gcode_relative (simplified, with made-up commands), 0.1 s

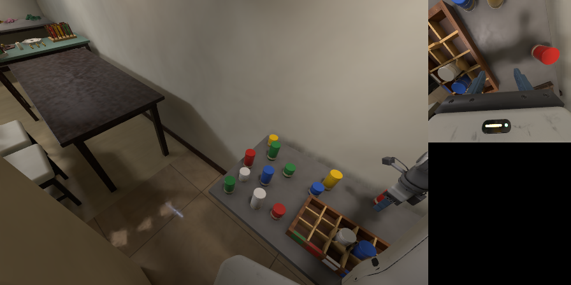R 537 -239 152, 0 1 -100, 78 -63 -1, 64. Base. Camera -2 184 773, 64 30 -71, 42 -91 0

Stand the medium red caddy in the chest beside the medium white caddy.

G91 G1 X20.1 Y-13.3 Z-0.7 A-0.1 B0.1 C3.3 S63.6
